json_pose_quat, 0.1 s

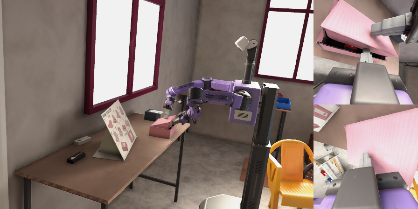R 586 -1 128, 0 55 -84, 1 -84 -55, 0. L 520 2 97, 75 -27 -61, 1 -91 42, 0. Base. Camera 128 2058 731, 25 -94 -23, -96 -27 9
{"right": {"position": [0.586, -0.001, 0.128], "rotation": [0.285, -0.959, -0.004, 0.000], "gripper": 0.000}, "left": {"position": [0.520, 0.002, 0.097], "rotation": [0.195, 0.892, 0.094, 0.398], "gripper": 0.000}, "base": [0.000, 0.000, 0.000]}

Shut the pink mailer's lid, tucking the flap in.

{"right": {"position": [0.582, -0.001, 0.118], "rotation": [0.283, -0.959, -0.005, 0.002]}, "left": {"position": [0.511, 0.001, 0.093], "rotation": [0.195, 0.891, 0.094, 0.398]}}
